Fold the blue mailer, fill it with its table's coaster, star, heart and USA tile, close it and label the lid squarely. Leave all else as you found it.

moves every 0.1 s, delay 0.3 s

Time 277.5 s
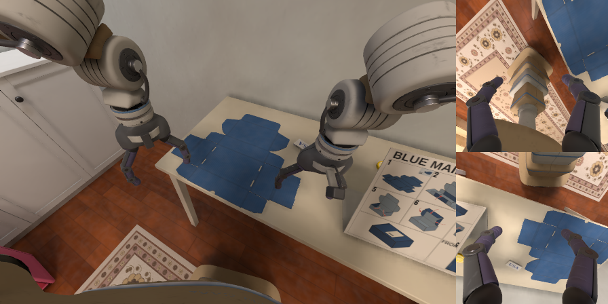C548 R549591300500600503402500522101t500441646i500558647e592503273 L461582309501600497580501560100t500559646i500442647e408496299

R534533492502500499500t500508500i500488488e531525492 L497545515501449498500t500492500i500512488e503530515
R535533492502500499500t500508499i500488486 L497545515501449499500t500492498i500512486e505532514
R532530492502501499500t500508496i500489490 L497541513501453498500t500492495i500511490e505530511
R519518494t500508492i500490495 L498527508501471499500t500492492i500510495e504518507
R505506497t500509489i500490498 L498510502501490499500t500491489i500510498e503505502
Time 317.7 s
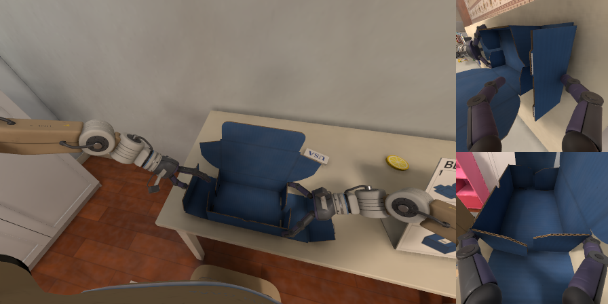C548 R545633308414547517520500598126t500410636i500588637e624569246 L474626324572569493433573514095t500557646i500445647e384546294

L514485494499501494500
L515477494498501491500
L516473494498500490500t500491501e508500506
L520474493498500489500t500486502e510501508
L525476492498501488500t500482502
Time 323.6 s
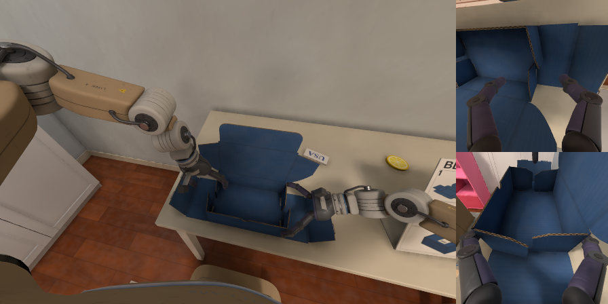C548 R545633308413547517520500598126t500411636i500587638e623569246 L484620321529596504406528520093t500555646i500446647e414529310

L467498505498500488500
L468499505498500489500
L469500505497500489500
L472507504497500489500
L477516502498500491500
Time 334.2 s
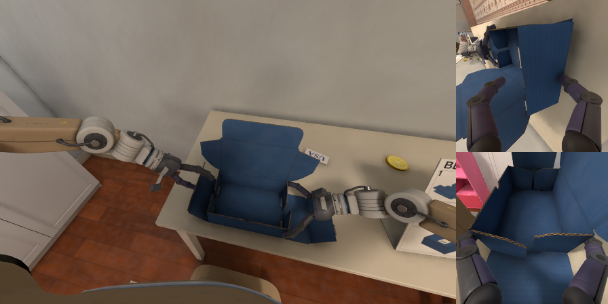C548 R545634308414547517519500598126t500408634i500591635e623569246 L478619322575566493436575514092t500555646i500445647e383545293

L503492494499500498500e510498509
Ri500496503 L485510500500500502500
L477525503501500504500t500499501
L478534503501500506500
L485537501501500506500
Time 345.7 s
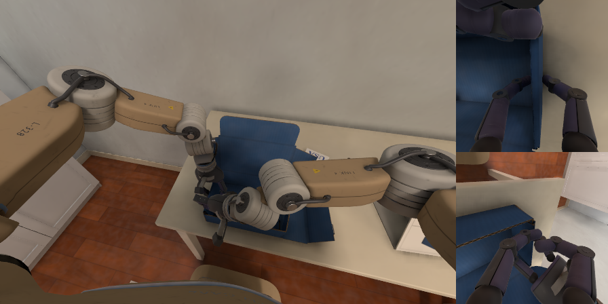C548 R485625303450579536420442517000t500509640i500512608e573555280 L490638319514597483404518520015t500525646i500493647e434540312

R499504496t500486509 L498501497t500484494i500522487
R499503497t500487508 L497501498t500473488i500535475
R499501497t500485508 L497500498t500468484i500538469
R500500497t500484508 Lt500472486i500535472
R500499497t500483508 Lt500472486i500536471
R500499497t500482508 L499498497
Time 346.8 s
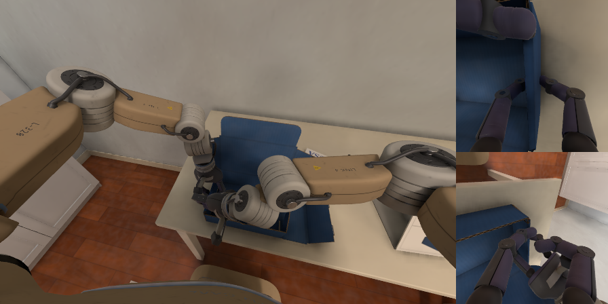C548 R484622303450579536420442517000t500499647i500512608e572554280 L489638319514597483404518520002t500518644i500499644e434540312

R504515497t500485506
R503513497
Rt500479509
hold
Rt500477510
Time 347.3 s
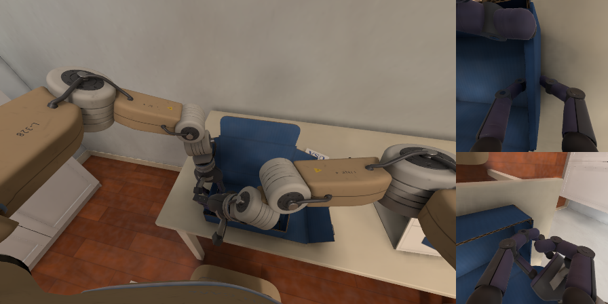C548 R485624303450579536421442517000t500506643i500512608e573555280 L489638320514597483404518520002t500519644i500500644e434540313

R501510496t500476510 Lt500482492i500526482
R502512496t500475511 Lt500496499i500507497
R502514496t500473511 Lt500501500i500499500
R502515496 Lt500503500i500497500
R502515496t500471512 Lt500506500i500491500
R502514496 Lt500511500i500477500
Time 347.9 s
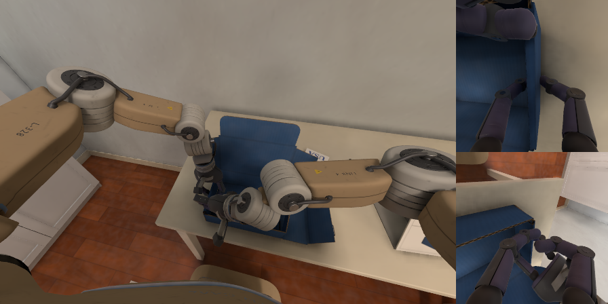C548 R485624303449578536421441517000t500508642i500512608e574556279 L489638320514597483404518520004t500520645i500499645e434540313

Rt500469513 Lt500510501i500480501
R501513496t500468514 Lt500502501i500487501
Rt500466514 Lt500495501
Rt500465514 Lt500492501
Rt500463515 Lt500495500
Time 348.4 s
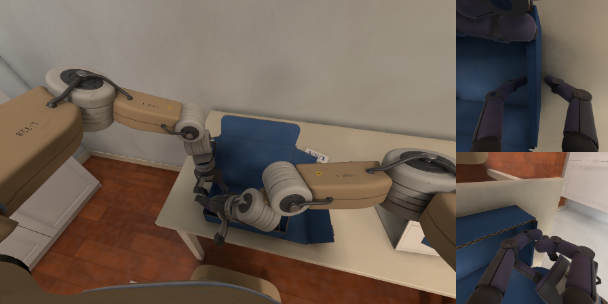C548 R486625304449578536421441517000t500510640i500512608e574557279 L489638320514597483404518520034t500531645i500481645e434540313

Rt500461515
Rt500459515
Rt500459514 L498500498
Rt500458514
Rt500459514 L498501498
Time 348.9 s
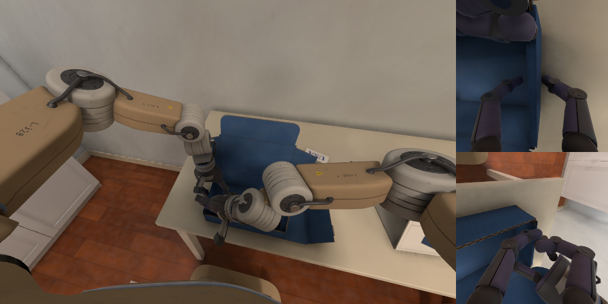C548 R486625304449578536421441517000t500509641i500512608e574557279 L489638320514597483404518520031t500525646i500477646e434540313

L498501498
hold
hold
R500512497
R499508497
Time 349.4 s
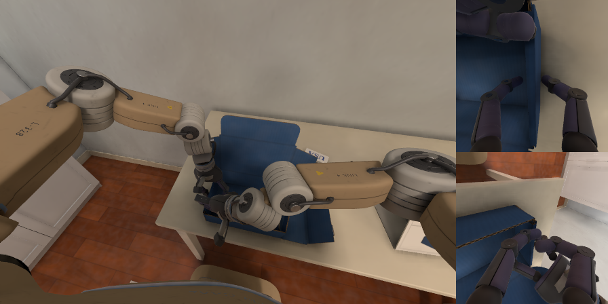C548 R486625304449578536421440517000t500508642i500512608e575557280 L489638320514597483404518520031t500524646i500477646e434540313

R497504497
R497501498t500461511
R496498498t500462510
R496495498t500464508
R496493498t500469506
R498491498t500476503e498490502
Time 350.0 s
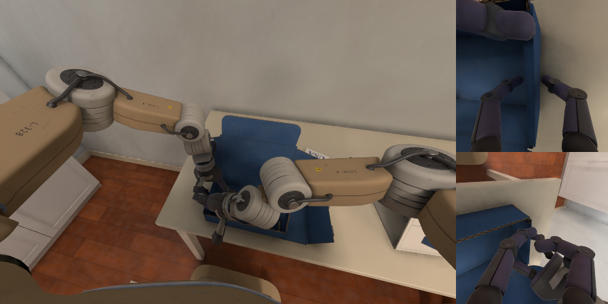C548 R484622304449578536421441517000t500499648i500512608e573555280 L489638320514597483404518520031t500524646i500477646e434540313

R502488497
R505483496
R520484493t500507499i500499500 L498496496
R539488489t500523496 L496491497
R550493487t500524495 L496486497
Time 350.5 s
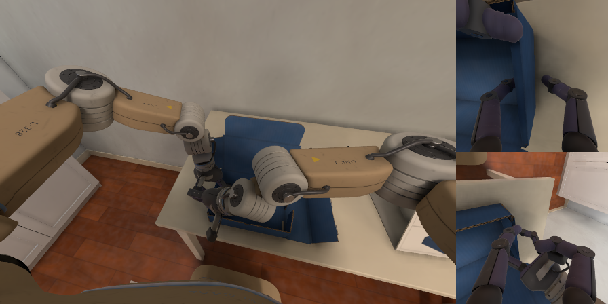C549 R483617304450579535420443517026t500469655i500511608e570550281 L489638320514597482404518520031t500524646i500477646e434540312

R553494488499499500500t500519495e558496486 L496483498i500501500
R555496491498499500500t500513495e562496480 L496480498
R553498495497499500500t500509496 L496476497
R554499497497498500500 L499473496500500500500
R554500498497498500500 L505471495501500499500
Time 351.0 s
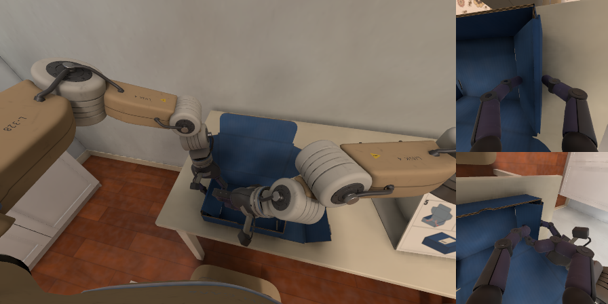C549 R502611300450579535420442516003t500491650i500511608e589546278 L487632320514597483404518520033t500525646i500475646e431536312

R554500499497498500500 L514477491503499498500
R553500499497498500500 L522486488506498497500e516494500
R552500500497498500500 L527494487507498496500
R555500500497498500500 L529497486507498495500
R554500500497498500500 L530498486507498495500
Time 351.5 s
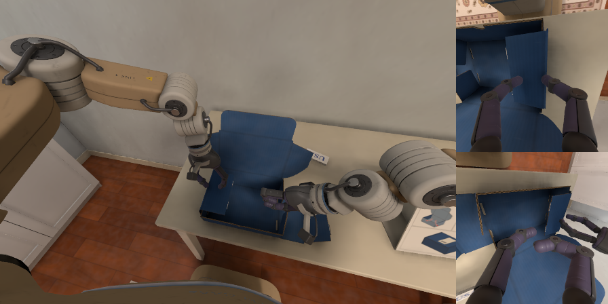C549 R531610299449580530420443517000t500500646i500511608e619545261 L489618319517598486404519520032t500525646i500476646e428528312

R553500500497498500500e514494476 L530498486508498495500
R554500500497498500500e509493484 L530499486508498494500
R552500500497498500500e505494491 L529499486508498494500
R535500499e500498499 L519499489505499496500
R514499499499500500500e496498509 L507499494
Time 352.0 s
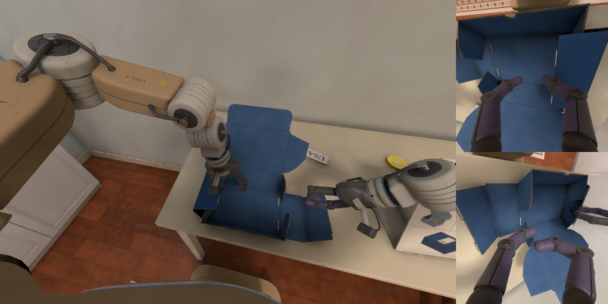C548 R560610300447581524420443516000t500500646i500511608e634542241 L505616314525597500405524520032t500525646i500476646e437527312

Re494500516
hold
hold
hold
Rt500499500i500501501
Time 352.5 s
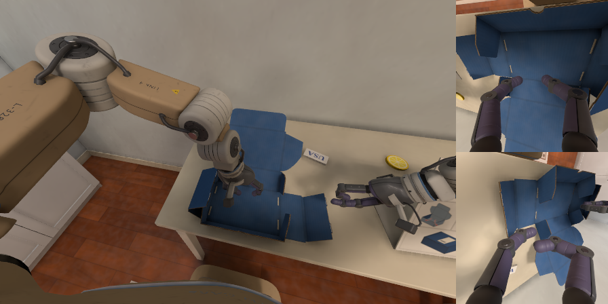C548 R576609301446581520420442517000t500500646i500511608e637540234 L514615311530595508406528520032t500525646i500476646e443527311

Rt500485505i500506515
Rt500460508i500526534
Rt500443503i500550536
Rt500447496i500552522
Rt500464492i500534505
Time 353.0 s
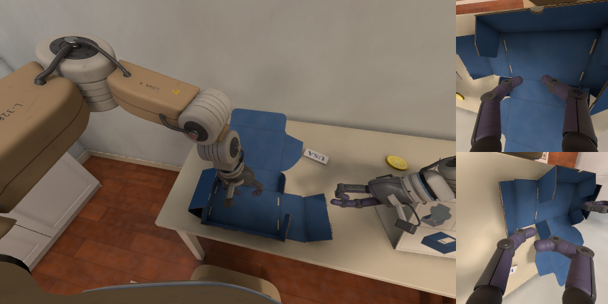C548 R576610301446582520420443517000t500496648i500512613e637540234 L514615311530595507406528520032t500525646i500476646e443528311

Ri500518498
Rt500493497
hold
hold
Lt500498500
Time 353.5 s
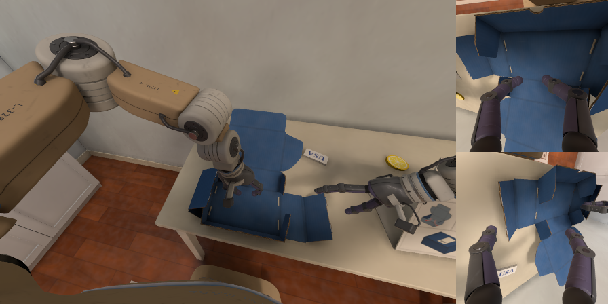C548 R576610301446582520420443517125t500428647i500569648e637540234 L514615311530595507406528520032t500525646i500476646e443528311

Lt500485501i500505502
Lt500466500i500507506
Lt500450491i500511508
Lt500450482i500511506
Lt500470486i500510502
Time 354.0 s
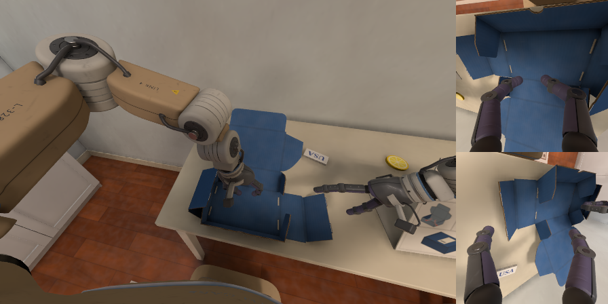C548 R576610301446582520420443517126t500425646i500574647e637540234 L514615311530595507406528520027t500520647i500477647e443528311

Li500516499
Lt500485489i500512499
Lt500491492i500521494
Lt500503497i500524480
Lt500514500i500522463
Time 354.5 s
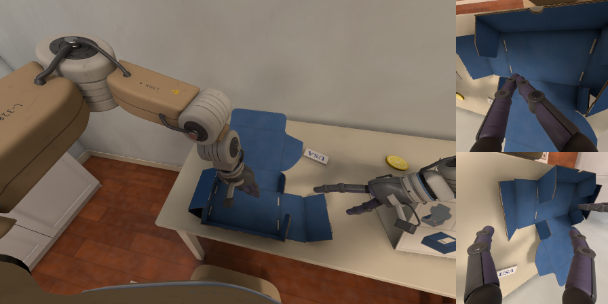C548 R576610301446582520420443517126t500425646i500574647e637540234 L514615311530595507406528520000t500478644i500469657e443528311

Lt500519501i500514457
Lt500519503i500514463
Lt500509501i500506478
Lt500505501
Lt500501500i500499498
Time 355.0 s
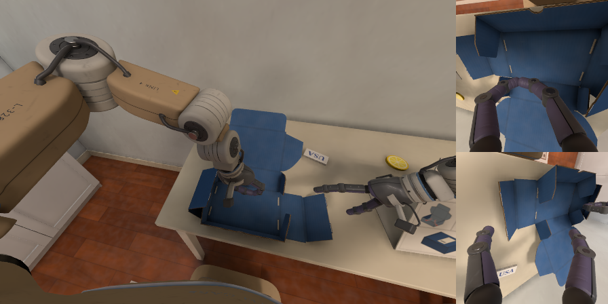C548 R576610301446582520420443517126t500425646i500574647e637540234 L514615311530595507406528520000t500491643i500480632e443528311

Lt500502502i500501500
Lt500514506i500496514
Lt500540508i500476533
Lt500558503i500451535
Lt500554496i500449521
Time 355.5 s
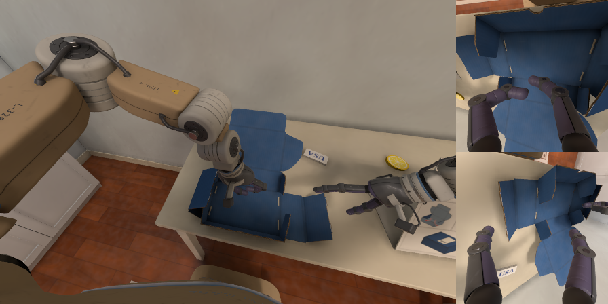C548 R576610301446582520420443517126t500425646i500574647e637540234 L514615311530595507406528520000t500503646i500487611e443528311

Lt500535493i500467505
Li500483498
hold
hold
R495505499491511502500t500508500i500492500 L497502499501499501500t500492499i500507499
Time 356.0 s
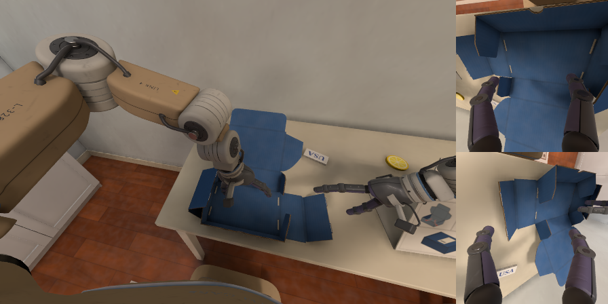C548 R576610301446582520420443517126t500425646i500574647e637540234 L514615311530595507406528520123t500572648i500432648e443528311

R491509500483523505500t500512500i500488500 L496503501502499501500t500488500i500511500
R489511500479528506500t500511500i500489500 L495504501502499501500t500489499i500511499
R490510500479528506500t500507502i500489503 L495504501502499502500t500491499i500510499
R490511500479528506500t500499500i500498500 L495504501502500502500t500493500i500511500
R490511500479528506500t500498499 L495504501502500501500t500495500i500512500
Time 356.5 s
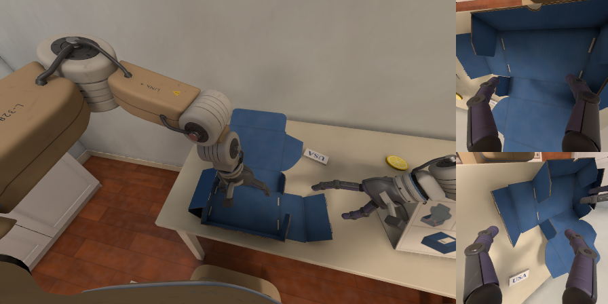C548 R574612301446582519429444543112t500435646i500564647e636541236 L513616312529595509406527520112t500565646i500436647e443528311

R490510500479528506500t500500498 L495504500502499501500t500495500i500512500
R490510500479528506500t500510501i500486501 L495504500502499501500t500494500i500512500
R489511500479529506500t500524501i500466499 L495504500502499502500t500492500i500512500
R489513500479528506500t500498500i500504499e487511519 L494504501502499502500t500492500i500512500
R486519501481526507500e486514519 L495504501502499502500t500492500i500512500
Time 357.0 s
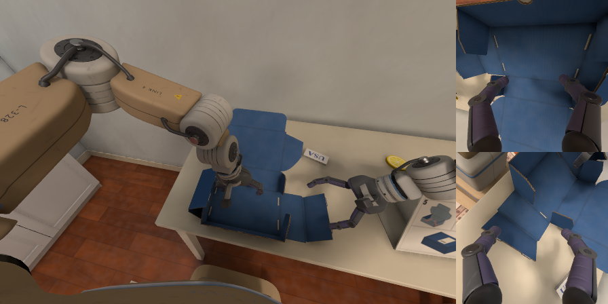C548 R569618302445583514470465589105t500438646i500560647e633546241 L511618313527595513405524520084t500554646i500453647e444528311

R483525501483523506500 L495504501502500501500t500492500i500512500
R481532501489515504500t500496499 L495504500502500501500t500492500i500512500
R480536502496507503500 L495504500502499501500t500489500i500511500
R483533501500502502500 L495504500502499502500t500488500i500505500
R488528500 L495503500t500488500i500504500
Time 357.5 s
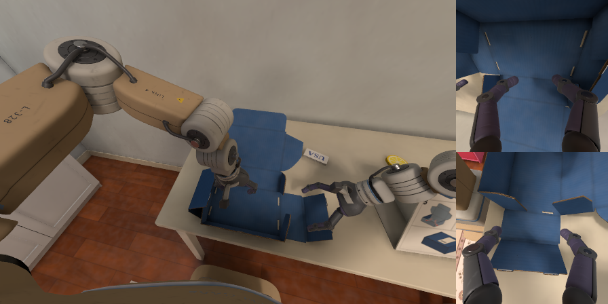C548 R562628304442581511517498599104t500439647i500559647e629552246 L509620315524596517404521520054t500541646i500471647e444529311

R493522499 L495503501502499501500t500488500
R497516498501500500500 L494505501503499502500t500493498i500513496
R499508498 L492509500504499503500t500496500i500501500
R500507496 L489511501505499503500
L484510502504499504500e501507501
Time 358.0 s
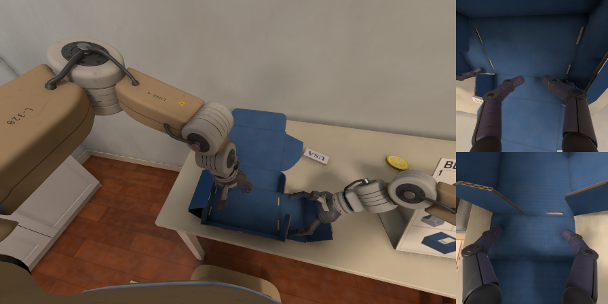C548 R556642305440579512520500598105t500439646i500561646e624563249 L507622317522595520404518519027t500523646i500480647e445529311

L481508502503500504500e496503501
L480505502503500503500
L479502502502500502500i500499500
L479501502502500502500
Ri500502500 L479501502502500502500
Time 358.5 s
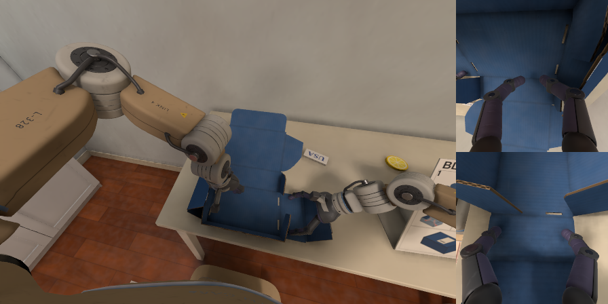C548 R556643306439578513520500598106t500438646i500560646e623563249 L500627319516595527403510520024t500521646i500480647e446531311

L480501504501499503500
L482501506501499503500
Rt500501501 L489501511
L496501516
Rt500502501 L500500518
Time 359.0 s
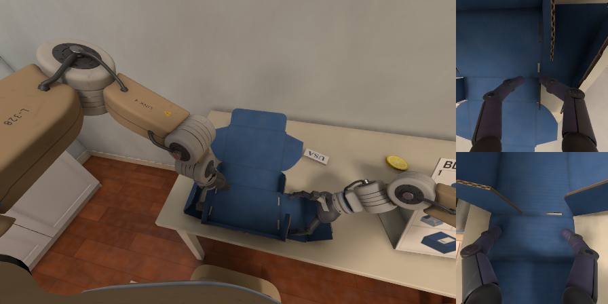C548 R556643306439578513520500598106t500438646i500560646e624564250 L490627322512595530402506520025t500521646i500480647e440530312

Ri500502501 L503500518
L504500518
Rt500502500 L503500516e505503500
Ri500503500 L502500509
hold
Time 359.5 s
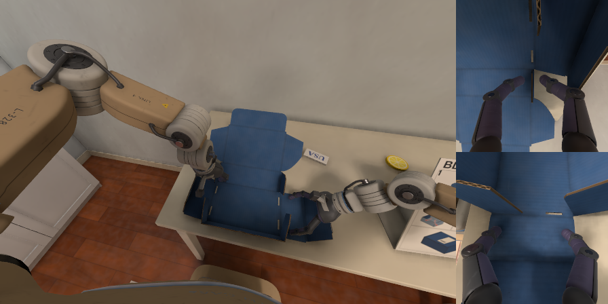C548 R556643306439578512520500598106t500438646i500560647e624564250 L489627332511595530402505519025t500521646i500480647e436530313

hold
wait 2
L498501499t500495500i500505500
Rt500502501
Ri500503499 Lt500495500i500505500
L499500498t500495500i500505500
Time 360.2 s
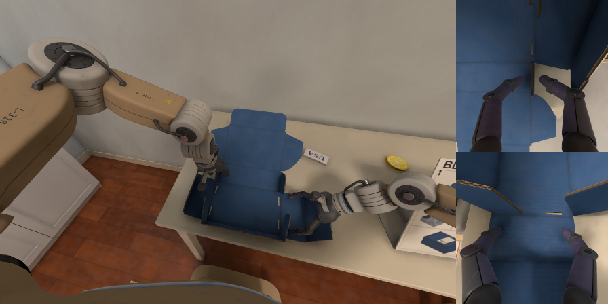C548 R556643305439578513520499598106t500438646i500561647e624564249 L490627336511595531402505519024t500521646i500480647e436530312

Lt500495500i500505500
Lt500495500i500505500
Lt500495500i500505500
Lt500495500i500505500
L499501496501500500500t500495500i500505500
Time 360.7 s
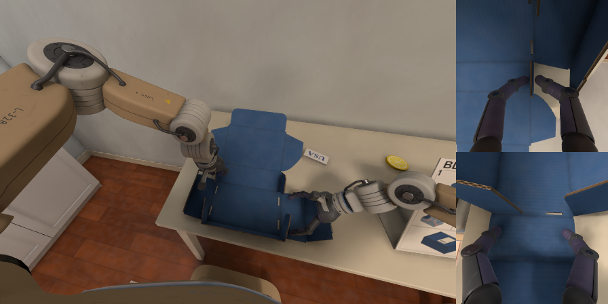C548 R556643305439578512520500598106t500438646i500561646e624564249 L489627337511595531402505519008t500512646i500488647e436530312

Ri500503500 L499502493t500499499i500502499
L497504487503500500500t500494497i500510495
L496506483504500499500t500489494i500518491
L496509480505500499500t500485492i500522488
L495511479505499499500i500521489
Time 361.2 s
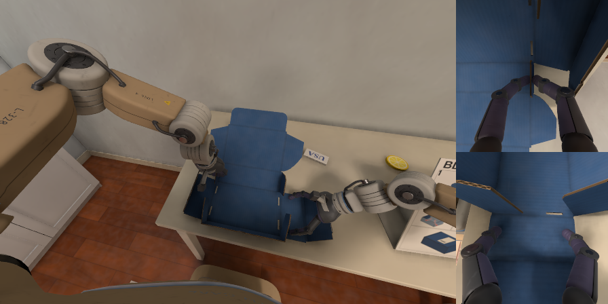C548 R556643305439578512520500598106t500438646i500561646e624564250 L489627335511594532402505520000t500508646i500491647e436530312

L496513480
L496515482501500500500t500486493
L496515485i500521489
R500504496500500500500 L497514487
R502488495501501506500 L498509492
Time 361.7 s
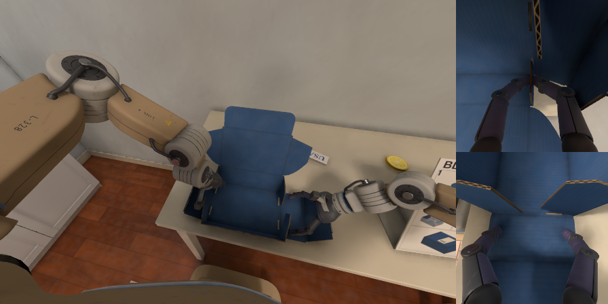C548 R556643305439578512520500598106t500438646i500561646e624564250 L488632327513591539402505520000t500506645i500493646e438534313

R504469493504502514500
R501462489508504525500t500499500i500499500 L499501496
R498469484509505530500i500498500e511510470
R499482488507504521500
hold
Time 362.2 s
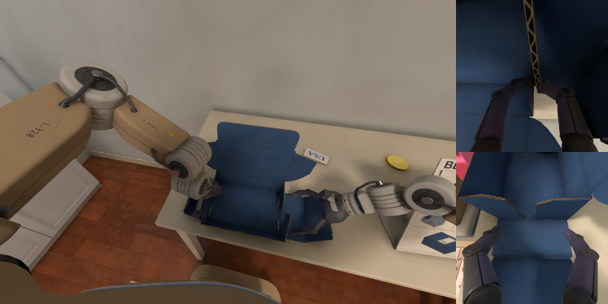C549 R557634304429568517522499598107t500440647i500563646e627563244 L487636323513591540402505520000t500506645i500493646e439539312

R498499498501500503500
hold
hold
R499500498
hold
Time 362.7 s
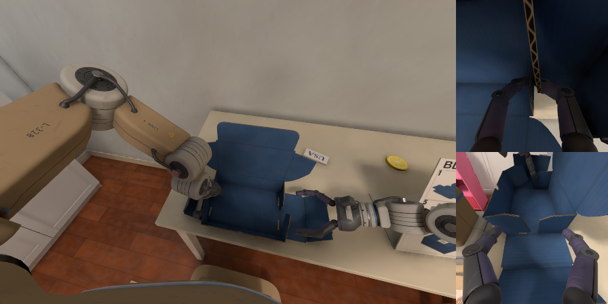C548 R556627301415547524527498596106t500439647i500562646e632565232 L487636323513591540402505520000t500506645i500493646e439539312

Rt500497499i500502500
Rt500486496i500513497
Rt500473490i500527491
Rt500468484i500534485
Rt500474484i500528485
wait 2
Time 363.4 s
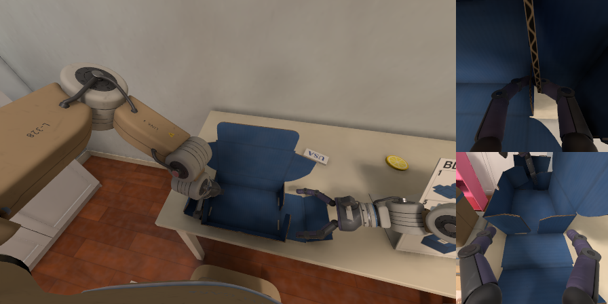C548 R556627301415547524527498596126t500424642i500574644e632565232 L487636323513591540402505520000t500506645i500493646e439539312

hold
hold
R485509500500501499500
R471517502501503499500
R468518503501504499500
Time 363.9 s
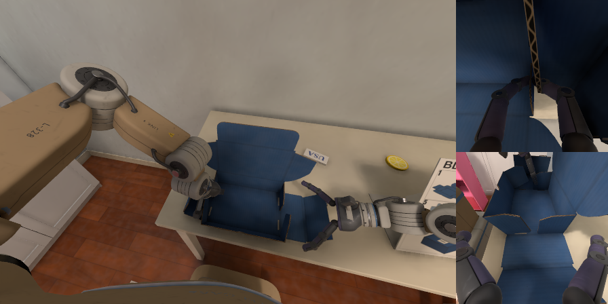C548 R556627301415547524527498596126t500399627i500602629e632565232 L487636323513591540402505520000t500506645i500493646e439539312

R475514504501503499500
R485508506500501500500
R493502508500497500500
R493499507499493500500
R490498504497490500500
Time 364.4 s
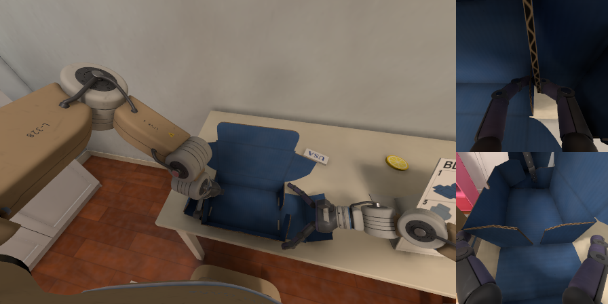C548 R545634303417547528531497595126t500399627i500602629e627572235 L487636323513591540402505520000t500506645i500493646e439539312

R492498501498492500500
hold
hold
hold
R498500498t500501500
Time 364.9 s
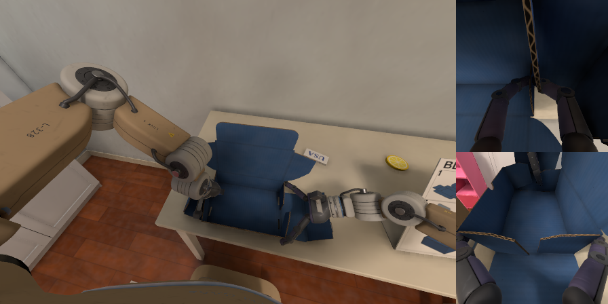C548 R542634306413547517519500598126t500398626i500603628e622572244 L487637323513591539402505520000t500506645i500493646e439539312

hold
Ri500499501
R497499498i500498501
hold
hold
Rt500499500
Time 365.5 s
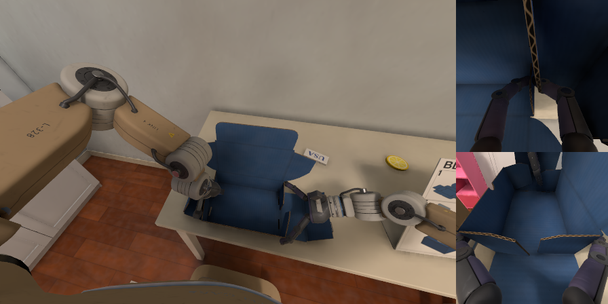C548 R541634306414547517519500598126t500399626i500603628e622572244 L487637323513591540402505520000t500506645i500493646e439539312

R498501498
Rt500504503i500496503
R498500499t500508506i500491506
R499500499t500511507i500487509
R499500500t500508505
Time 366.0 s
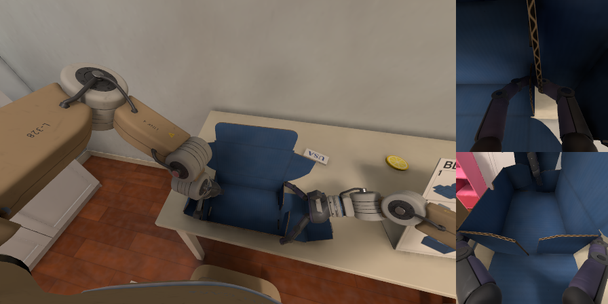C548 R541634306414547517519500598126t500398626i500600630e622572244 L487637323513591540402505520000t500506645i500493646e439539312

R500500500500500500500t500507505i500488507
R500500500i500491505
Rt500504503i500492504
R499500499t500509506i500488505
R499500499t500508506i500490505
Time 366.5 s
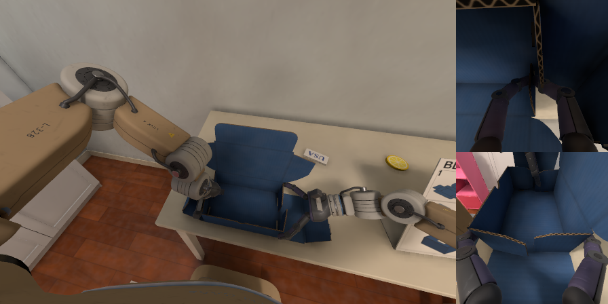C548 R542634307413547517520500598126t500408633i500590637e622572245 L487637323513591539402505520000t500506645i500493646e439539312

Ri500491504
Ri500494503
Rt500504502i500497502
Rt500502502i500499501
Rt500501501i500501500 Lt500493497i500511495
L499499497t500501500i500501500
